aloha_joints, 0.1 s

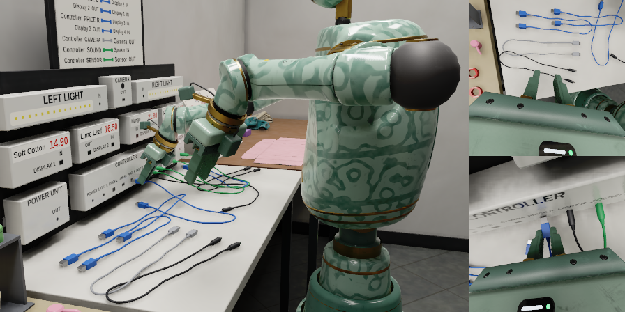R joints 72 17 -80 81 63 -94 103, 610 -81 68, 52 -8 -85, -16 -99 -1, 15. L joints 90 103 -87 139 103 -67 27, 362 351 202, 43 -26 -87, -50 -87 1, 28. Torso joints 334. Base. Camera 198 1179 425, 11 -97 -22, -99 -11 0
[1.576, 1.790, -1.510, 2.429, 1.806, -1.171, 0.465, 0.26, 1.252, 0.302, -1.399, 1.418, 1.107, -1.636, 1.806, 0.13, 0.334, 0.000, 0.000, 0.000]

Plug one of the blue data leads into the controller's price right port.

[1.576, 1.788, -1.510, 2.428, 1.806, -1.172, 0.465, 0.26, 1.256, 0.294, -1.395, 1.389, 1.104, -1.617, 1.782, 0.00, 0.334, 0.000, 0.000, 0.000]
